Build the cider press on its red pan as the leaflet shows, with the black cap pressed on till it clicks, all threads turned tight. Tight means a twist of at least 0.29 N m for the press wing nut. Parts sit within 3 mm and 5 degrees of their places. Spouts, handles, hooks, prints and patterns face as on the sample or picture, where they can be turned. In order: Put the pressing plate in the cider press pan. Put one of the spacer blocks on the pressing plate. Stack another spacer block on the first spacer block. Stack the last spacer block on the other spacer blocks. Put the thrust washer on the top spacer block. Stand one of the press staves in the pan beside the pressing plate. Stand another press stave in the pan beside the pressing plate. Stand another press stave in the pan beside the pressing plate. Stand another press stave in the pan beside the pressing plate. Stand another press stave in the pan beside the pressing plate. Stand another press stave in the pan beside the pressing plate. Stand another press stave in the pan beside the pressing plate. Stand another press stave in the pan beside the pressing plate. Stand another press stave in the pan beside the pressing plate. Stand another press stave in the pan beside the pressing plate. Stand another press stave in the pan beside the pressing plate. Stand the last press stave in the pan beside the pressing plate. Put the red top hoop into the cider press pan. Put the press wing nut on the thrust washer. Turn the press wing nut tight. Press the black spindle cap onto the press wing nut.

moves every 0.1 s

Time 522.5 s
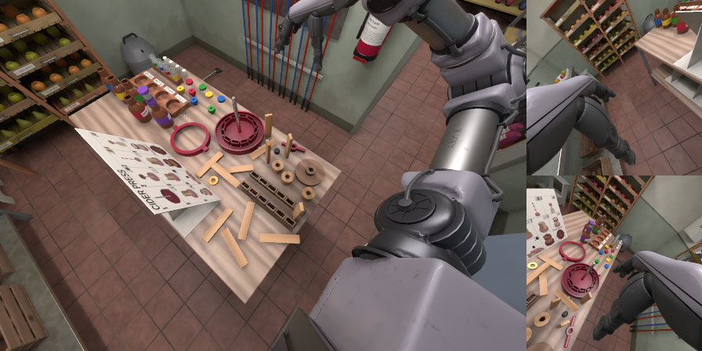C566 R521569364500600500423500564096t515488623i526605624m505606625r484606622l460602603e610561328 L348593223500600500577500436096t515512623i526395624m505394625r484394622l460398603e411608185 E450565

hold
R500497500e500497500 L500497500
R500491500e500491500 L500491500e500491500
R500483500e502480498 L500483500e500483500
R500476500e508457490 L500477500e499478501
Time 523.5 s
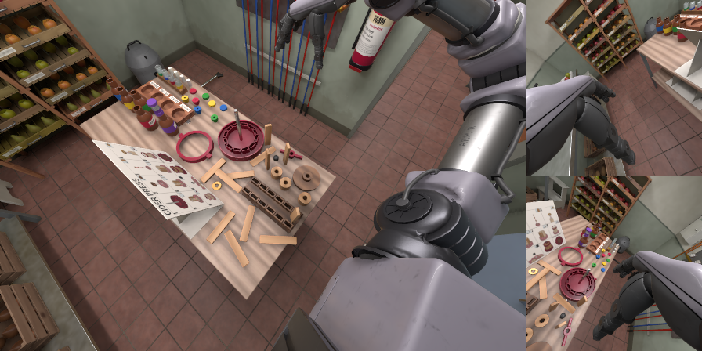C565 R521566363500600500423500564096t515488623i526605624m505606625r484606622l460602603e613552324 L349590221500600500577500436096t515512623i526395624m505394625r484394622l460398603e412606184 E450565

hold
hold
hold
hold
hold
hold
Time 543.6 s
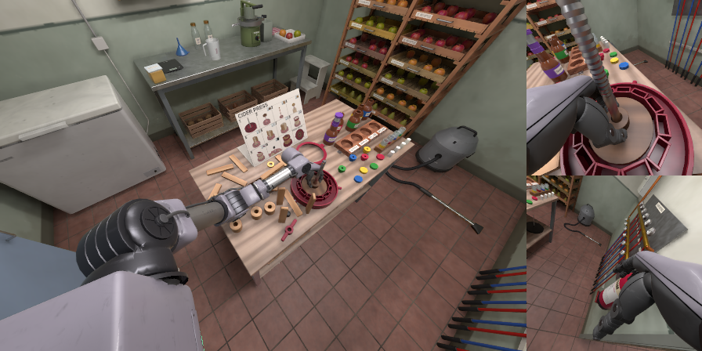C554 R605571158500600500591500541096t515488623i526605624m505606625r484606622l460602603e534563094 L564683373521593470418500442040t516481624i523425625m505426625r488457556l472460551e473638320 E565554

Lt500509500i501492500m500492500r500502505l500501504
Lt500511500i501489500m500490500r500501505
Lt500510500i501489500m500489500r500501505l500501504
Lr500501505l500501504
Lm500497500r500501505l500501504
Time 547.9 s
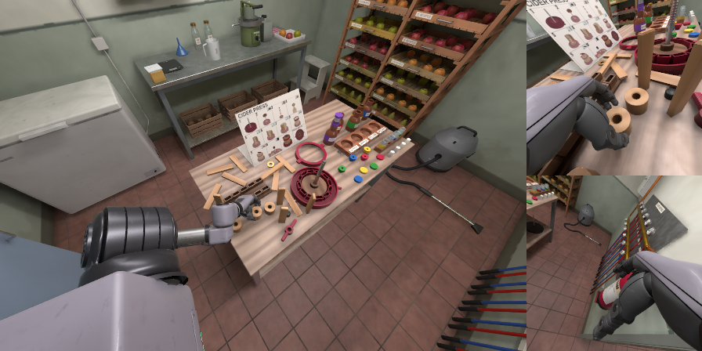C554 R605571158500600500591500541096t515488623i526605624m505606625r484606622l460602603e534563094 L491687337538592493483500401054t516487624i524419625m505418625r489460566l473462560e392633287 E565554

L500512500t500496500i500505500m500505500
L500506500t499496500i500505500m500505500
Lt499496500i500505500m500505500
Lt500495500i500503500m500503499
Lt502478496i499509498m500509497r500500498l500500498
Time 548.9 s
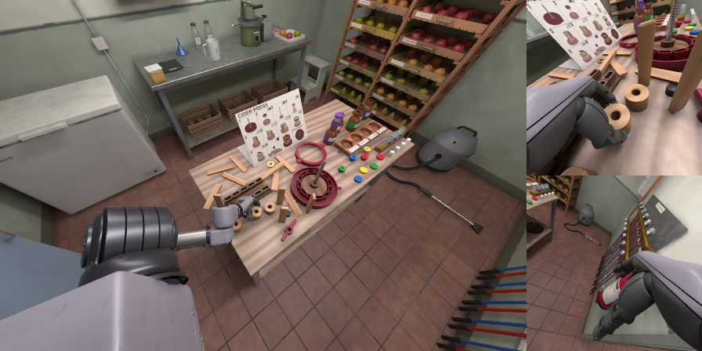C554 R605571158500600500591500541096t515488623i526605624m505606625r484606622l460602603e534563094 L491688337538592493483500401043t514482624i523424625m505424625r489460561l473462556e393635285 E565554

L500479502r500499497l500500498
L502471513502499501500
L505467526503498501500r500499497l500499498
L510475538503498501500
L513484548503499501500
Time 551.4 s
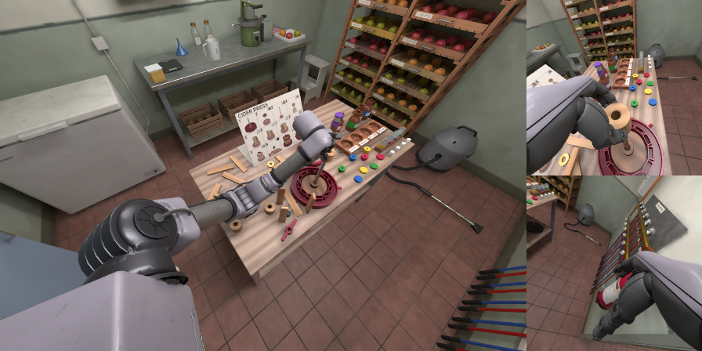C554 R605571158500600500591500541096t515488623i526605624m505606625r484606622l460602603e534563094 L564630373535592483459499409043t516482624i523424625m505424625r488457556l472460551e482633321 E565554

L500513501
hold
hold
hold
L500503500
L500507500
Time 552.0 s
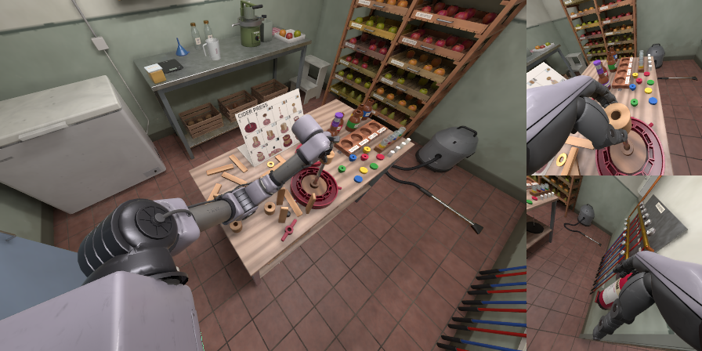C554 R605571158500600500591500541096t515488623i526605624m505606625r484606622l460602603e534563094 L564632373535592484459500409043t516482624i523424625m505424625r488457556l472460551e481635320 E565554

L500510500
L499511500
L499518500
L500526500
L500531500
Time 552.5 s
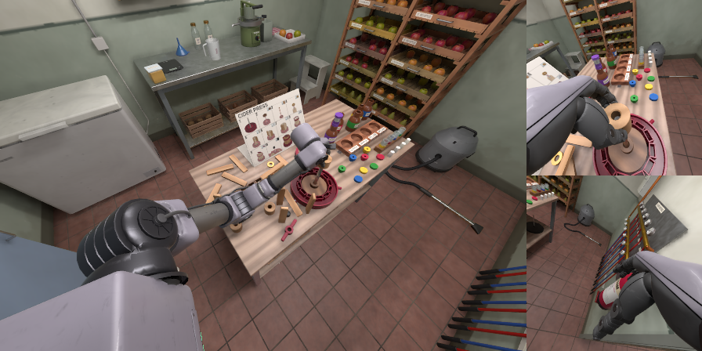C554 R605571158500600500591500541096t515488623i526605624m505606625r484606622l460602603e534563094 L564641373535592484459500409043t516482624i523424625m505424625r488457556l472460551e478638318 E565554

L500534500
L500536500t504460486m500521494
L500536500
L500537500
L500536500
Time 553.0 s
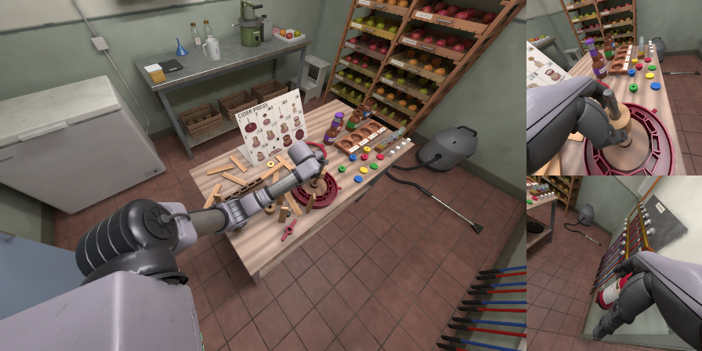C554 R605571158500600500591500541096t515488623i526605624m505606625r484606622l460602603e534563094 L564661373535592483459499409043t515482624i523424625m505424626r488457556l472460551e473643313 E565554

L500534500
L499530500
L499523500
L500514500
hold
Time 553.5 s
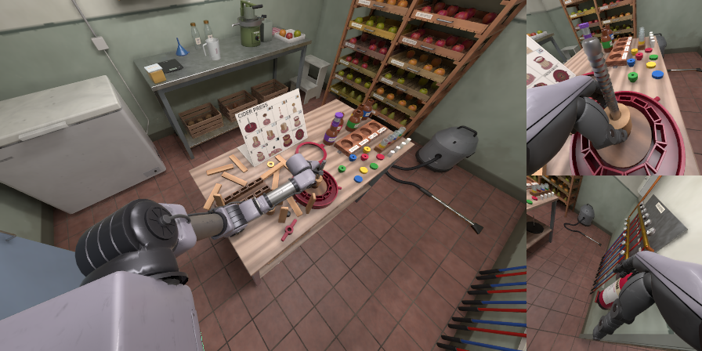C554 R605571158500600500591500541096t515488623i526605624m505606625r484606622l460602603e534563094 L564675373536592484459500409043t515482624i523424625m505424626r488457556l472460551e472645309 E565554

L500502500
hold
hold
L500500500
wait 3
Lt503465489i499519496m500518495
Lt501485497i499508499m500508498
Lt500501500i500499500m500500501
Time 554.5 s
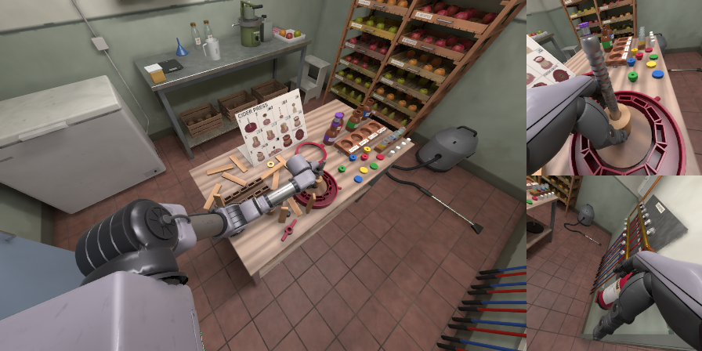C554 R605571158500600500591500541096t515488623i526605624m505606625r484606622l460602603e534563094 L564675373535592484459500409044t515483624i523423625m505424626r488457556l472460551e472645309 E565554

Lm500499500
Li500499500
Lt500499500i500499500m500499500
Lt500501500i500498500m500498500
Lt500505500i501494500m500494500r500501502l500501502
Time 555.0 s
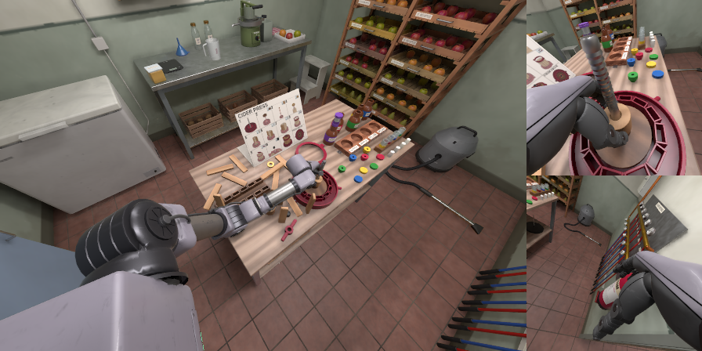C554 R605571158500600500591500541096t515488623i526605624m505606625r484606622l460602603e534563094 L564675373535592484459500409050t515486624i523421625m505421626r488457556l472460551e472645309 E565554

Lt500509499i501492500m500492499r500501505l500501504
Lt500509500i501490500m500491499r500501505l501502505
Lr500501506l500501505
Li500497500r500501505l500501504
Li500501500r500501504
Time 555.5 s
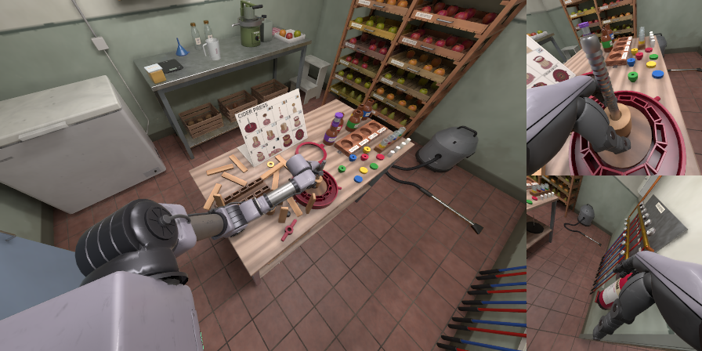C554 R605571158500600500591500541096t515488623i526605624m505606625r484606622l460602603e534563094 L564675373535592484459500409070t515495624i524410625m505411625r489460565l473463558e472645309 E565554

Lm500501500
Lt500499500l500500501
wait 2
L496492502
L491482503
L484472499500495500500
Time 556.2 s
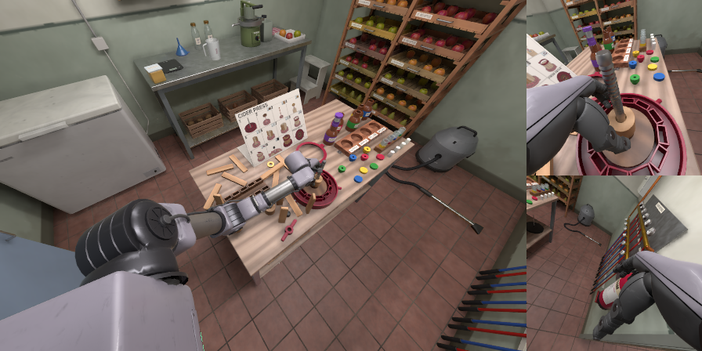C554 R605571158500600500591500541096t515488623i526605624m505606625r484606622l460602603e534563094 L561670374536592484460500408068t515495624i524411625m505412625r489460566l473463560e470644311 E565554

L478467491500488500500
L469475482500484500500
L460487475500484500500
L454496471500485500500
L453497471499485500500
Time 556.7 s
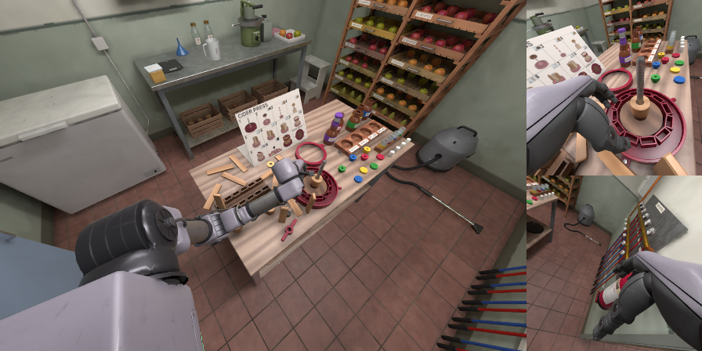C554 R605571158500600500591500541096t515488623i526605624m505606625r484606622l460602603e534563094 L541660363539592495487501401068t515495624i524411625m505412625r489460566l473463560e456650304 E565554

L454497471499485501500
L453497471500486501500
L454498471500488500500
L453499472499488500500
L457508474499486501500
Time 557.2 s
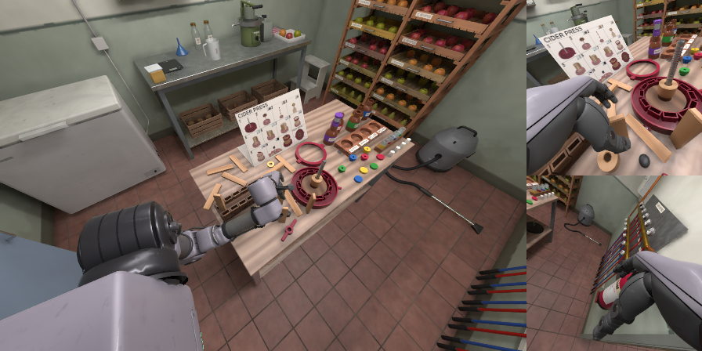C554 R605571158500600500591500541096t515488623i526605624m505606625r484606622l460602603e534563094 L516659349539592505512500401068t515495624i524411625m505412625r489460566l473463560e438654290 E565554

L462520476499484501500
L475534483500486500500
L485544490500488501500
L494540496500491501500
L499526499
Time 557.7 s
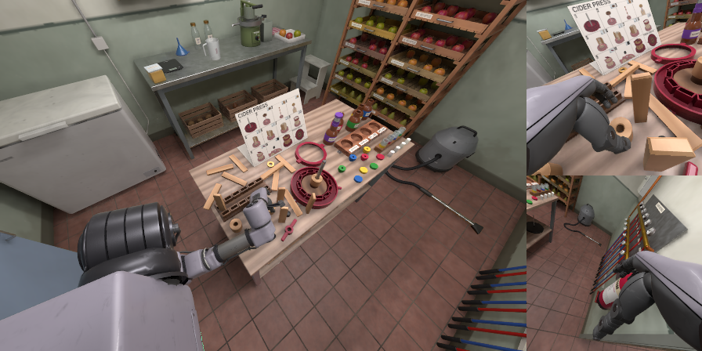C554 R605571158500600500591500541096t515488623i526605624m505606625r484606622l460602603e534563094 L507677343537592513533500406068t515495624i524411625m505412625r489460566l473463560e430655271 E565554

L500513500500499500500
hold
hold
hold
L500506499t500497500i500502500m500503500
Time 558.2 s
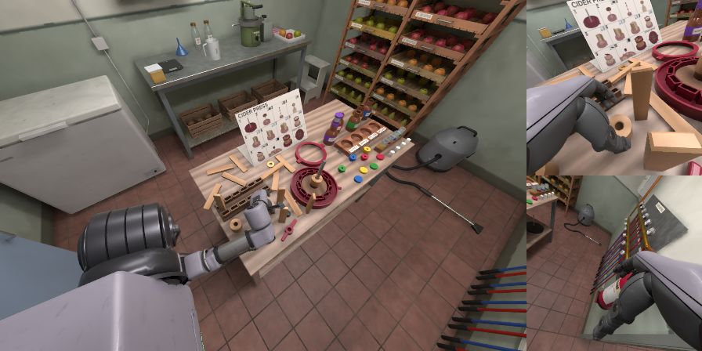C554 R605571158500600500591500541096t515488623i526605624m505606625r484606622l460602603e534563094 L507679343537592513533500406068t515495624i524411625m505412625r489460566l473463560e430654270 E565554

L500512499t500495500i500505500m500505500
L500517499t500495500m500505500
L500520500t500495500i500505500m500505500
L500517500t500495500i500505500m500505500
L500512500t500496500i500505500m500505500
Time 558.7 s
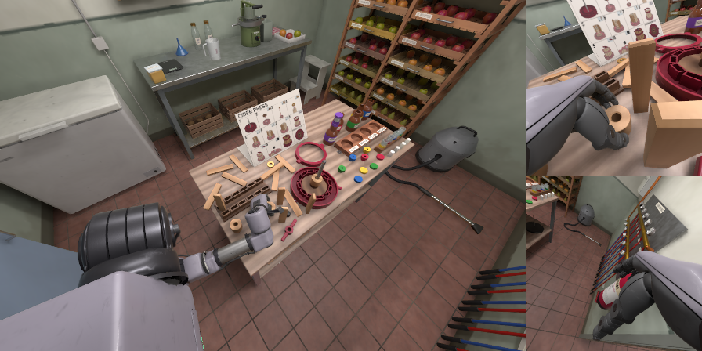C554 R605571158500600500591500541096t515488623i526605624m505606625r484606622l460602603e534563094 L507688342536592513533500406052t515487624i524419625m505420625r489460566l473463560e429654268 E565554

L500506500t500496500i500505500m500505500
Lt500496500i500505500m500505500
Lt500496500i500505500m500500501
Lt500501500i500502500m500499500
Lt501485498i500506499m500507498r500500499l500500499
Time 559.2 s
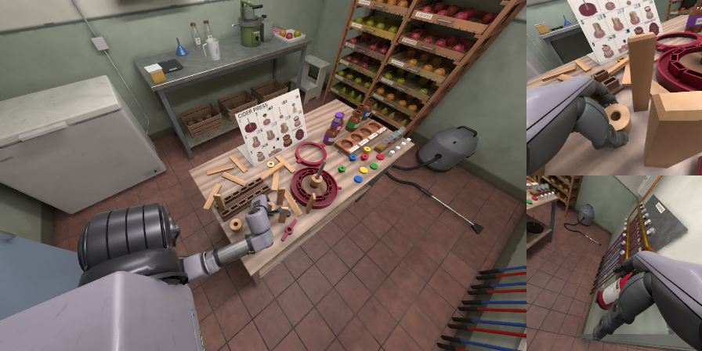C554 R605571158500600500591500541096t515488623i526605624m505606625r484606622l460602603e534563094 L507689342537592513533500406048t515486624i523424626m505422626r489460566l473463560e429654268 E565554

Lt502470493i499514497m500515495r500500497l500500497
Lt504459486i498520495m500520493
L500498500t504460487r500500497l500500497
L500489500t504460486i498522494m500522493r500500497l500500498
L500478500l500500498
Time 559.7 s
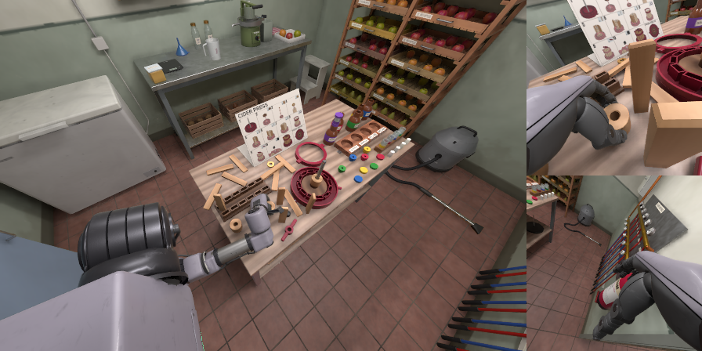C554 R605571158500600500591500541096t515488623i526605624m505606625r484606622l460602603e534563094 L507686342537592513533500406043t514482624i523425625m505424625r489460561l473463555e429654268 E565554

L501465501r500500497l500500498
L501454500t504464489i498520496m500520494l500499498
L501448500500499500500t505460486i498522495m500522493r500499497l500499498
L501447501l500499498
L505447502r500499498
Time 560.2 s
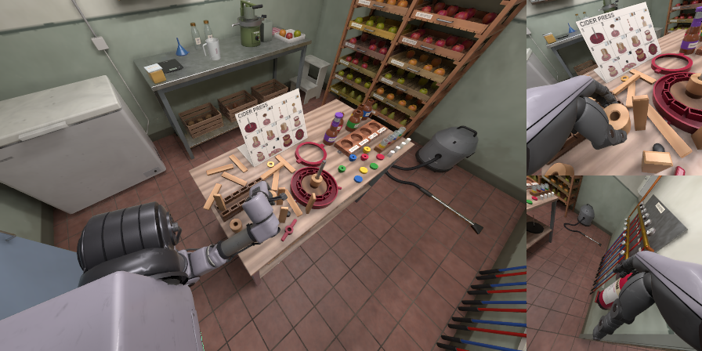C554 R605571158500600500591500541096t515488623i526605624m505606625r484606622l460602603e534563094 L507660343537592514534500406043t514482624i523425625m505424625r488459557l473461552e436656273 E565554

L510448504r500499499l500499499
L520454508
L529460513
L538471518t506460486r500499499l500499499
L544480521
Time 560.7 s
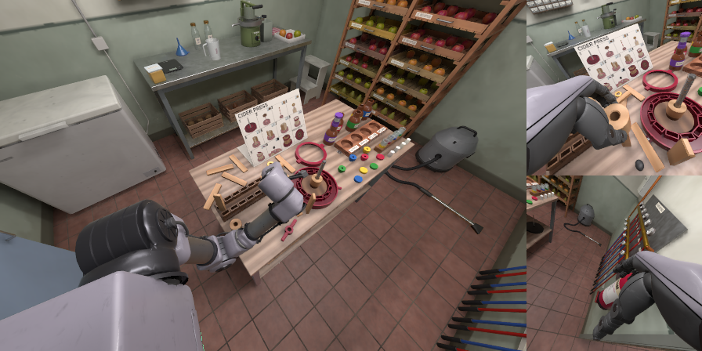C554 R605572158500600500591500541096t515488623i526605624m505606625r484606622l460602603e534563094 L522639349536592513534500406043t515482624i523425625m505424625r488458556l472460551e463654285 E565554

L547483523
L546483523
L546483524
L544483525
L543483526500499499500
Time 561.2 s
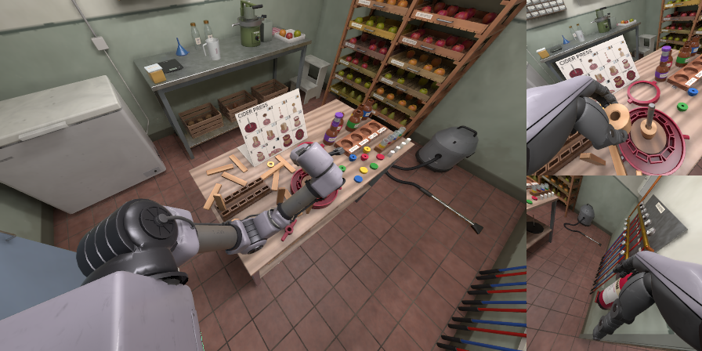C554 R605571158500600500591500541096t515488623i526605624m505606625r484606622l460602603e534563094 L547630362536592513534500406043t515483624i523425625m505424625r488457556l472460551e488643296 E565554

L542484526
L541492526
L536502524
L522512515
L509517506
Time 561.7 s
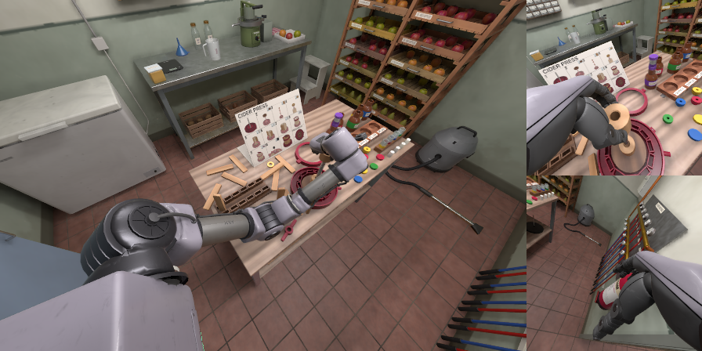C554 R605571158500600500591500541096t515488623i526605624m505606625r484606622l460602603e534563094 L564630373537592513535500406043t515483624i523425625m505424625r488457556l472460551e501632303 E565554

L501513501
Lt504466490i499518496m500517495
Lt503471492i499515496m500515495
hold
L500501500
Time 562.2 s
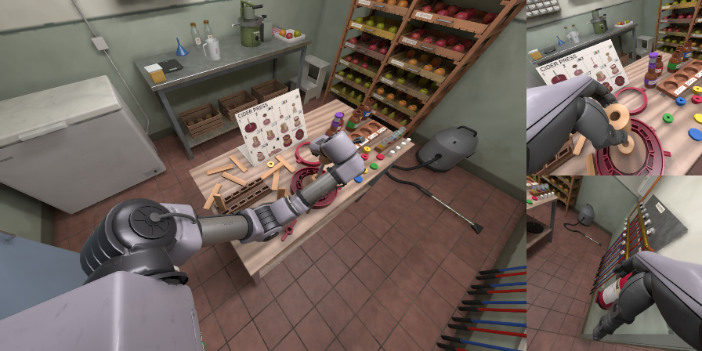C554 R605571158500600500591500541096t515488623i526605624m505606625r484606622l460602603e534563094 L564632373537592514535500406043t515483624i523425625m505424625r488457556l472460551e500633302 E565554

L500503500500500501500
L501506500500500502500
L501508500
L500510500
L500515500
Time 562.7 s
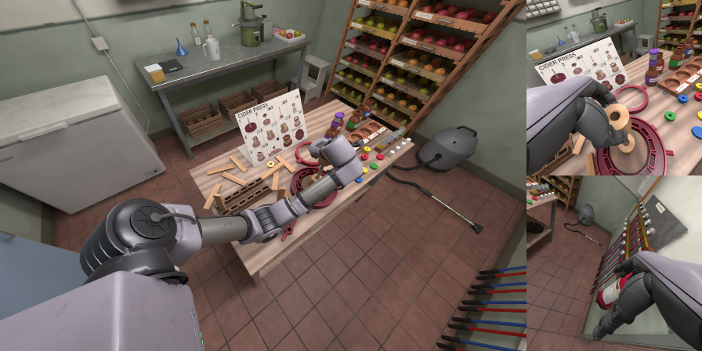C554 R605571158500600500591500541096t515488623i526605624m505606625r484606622l460602603e534563094 L564636373535593514535500406043t515483624i523425625m505424625r488457556l472460551e499634302 E565554

L500520500
L500528500
L500533500
L500536500
L500536500
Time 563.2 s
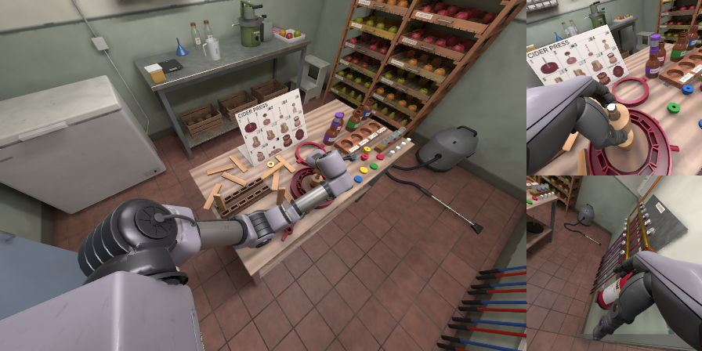C554 R605571158500600500591500541096t515488623i526605624m505606625r484606622l460602603e534563094 L564653373535593514535500406043t515483624i523425625m505424625r488457556l472460551e494638299 E565554

L500535500
L500530500500500500500t503468492i499516497m500516496
L500522500t503470492
L500513500i499515497m500515496
L500506500
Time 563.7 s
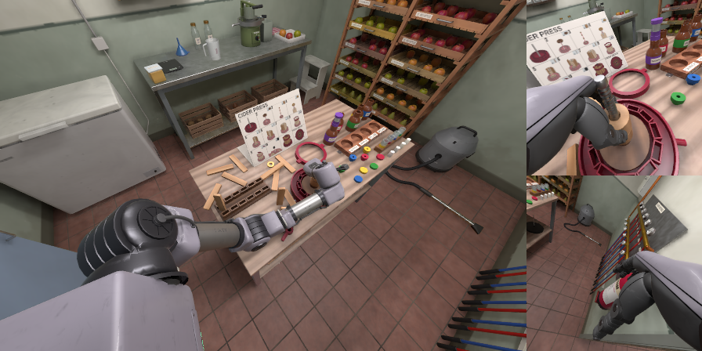C554 R605571158500600500591500541096t515488623i526605624m505606625r484606622l460602603e534563094 L564665373535593513535500406043t515483624i523425625m505424625r488457556l472460551e491641297 E565554

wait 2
Lt501485498i499508499m500508498
Lt499500500i500501500m500501500
Lt500501500i500499500m500499500
hold
Lt500499500i500499500m500499500
Lt501500500i500499500m500499500
Lt500504500i500495500m500495500r500500501
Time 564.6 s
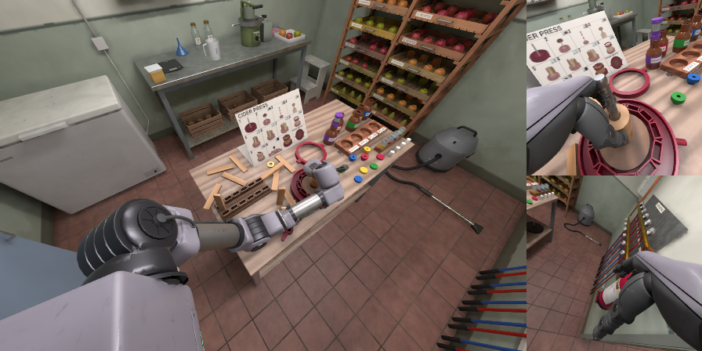C554 R605571158500600500591500541096t515488623i526605624m505606625r484606622l460602603e534563094 L564665373535593513535500406048t515486624i523423625m505422626r488457556l472460551e491641297 E565554

Lt500508500i501492500m500492500r500502505l500501504
Lt500509500i501490500m500490500r500503506l501503505
Lt500506500r500502507l501502506
Lm500497500r500501505l500501505
Lr500500504
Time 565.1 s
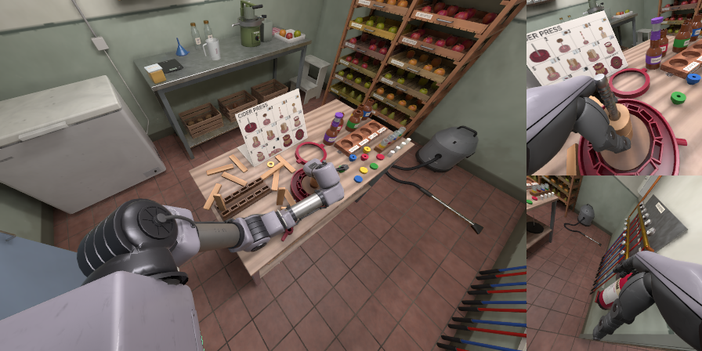C554 R605571158500600500591500541096t515488623i526605624m505606625r484606622l460602603e534563094 L564665373535593513535500406068t515495624i524412625m505412626r489460564l473462557e491641297 E565554

Ll500500502
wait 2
Lt500499500
L497495499
L493485497
L485477494
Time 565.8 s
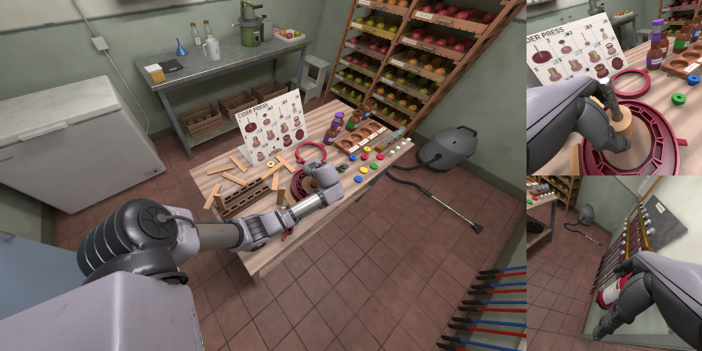C554 R605571158500600500591500541096t515488623i526605624m505606625r484606622l460602603e534563094 L563662373535593514535500406068t515495624i524412625m505412626r489460566l473462559e490642297 E565554

L476472489
L467479484
L458492480
L454504478
L453508477
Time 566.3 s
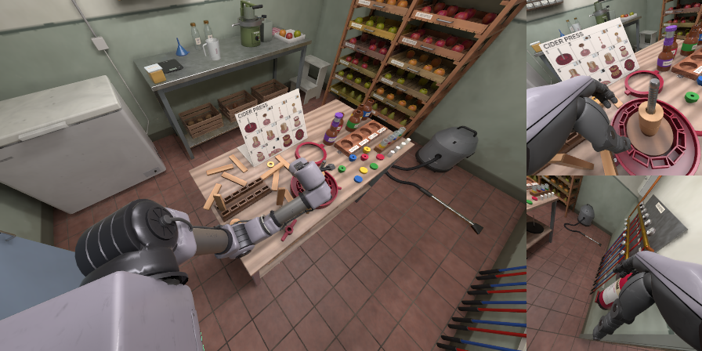C554 R605571158500600500591500541096t515488623i526605624m505606625r484606622l460602603e534563094 L544655364535593514535500406068t515495624i524412625m505412626r489460566l473462559e476650293 E565554

L454509477
L454509477
L453510476
L454510475
L456510476
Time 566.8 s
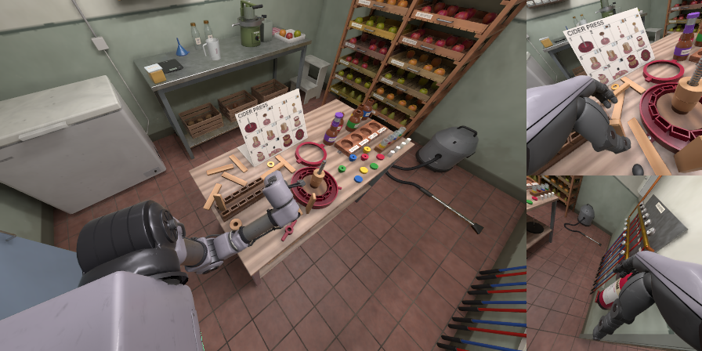C554 R605571158500600500591500541096t515488623i526605624m505606625r484606622l460602603e534563094 L519659351535593514535501406068t515495624i524412625m505412626r489460566l473462559e450656283 E565554

L456510475500500499500
L456509475
L455509474
L455510474
L456510474
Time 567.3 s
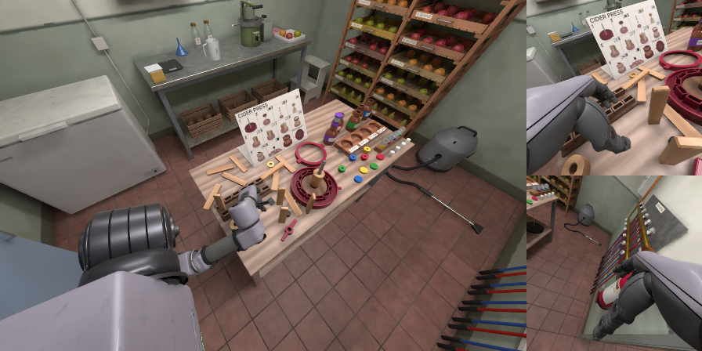C554 R605571158500600500591500541096t515488623i526605624m505606625r484606622l460602603e534563094 L494665337536592514535500406068t515495624i524412625m505412626r489460566l473462559e421652267 E565554

L457510474
L457512473
L459517474
L465523478
L475524485
